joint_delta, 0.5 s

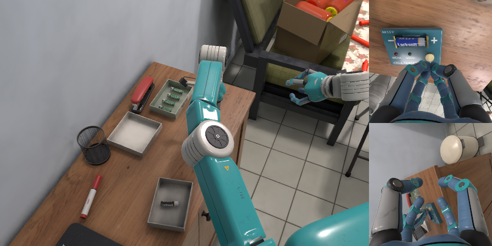R joints 101 55 -72 113 57 -70 -63, 576 -93 133, 74 22 -64, -64 55 -54, 38, tips 0 -26 123, 26 0 124, 0 26 123, -25 0 124. L joints 112 30 -99 39 -62 89 43, 638 161 66, 0 1 -100, 97 23 0, 0, tips 0 6 124, 7 0 124, 0 -6 124, -8 0 124. Torso joints 257. Camera -47 456 926, 60 -18 -78, -33 -94 -4

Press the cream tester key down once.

R500500500500500500500499t500501500i500500500m500500500r501500500 L480510496534492469515500t500494497i492500495m500508496r508500496
